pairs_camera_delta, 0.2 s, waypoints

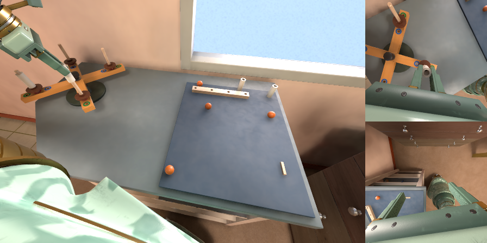R 456 117 132, 0 62 79, 5 79 -61, 110. L -355 -157 427, 27 42 87, 61 62 -49, 19. Base. Head 30 52. Camera 434, 0 -62 -79

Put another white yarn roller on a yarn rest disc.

R: position x=+0 y=+0 z=+0 | L: position x=+0 y=+14 z=+16 grip=-10 | base forward=+0 left=+0 turn_left=+0.0
